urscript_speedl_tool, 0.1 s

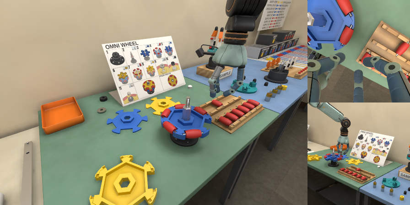R 219 226 446, -7 100 -5, 82 9 57, 33, tips 0 -37 147, 15 9 147, -16 8 147. Base. Camera 376, -1 51 86, 100 2 0

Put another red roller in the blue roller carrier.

speedl(in_tool([0.129, 0.229, 0.035, -0.49, 0.02, 0.00]), a=5)
rq_move(196)
set_thumb([0.000, 0.000, 0.000])
set_index([0.000, 0.000, 0.000])
set_middle([0.000, 0.000, 0.000])
set_base([0.000, 0.000, 0.00])
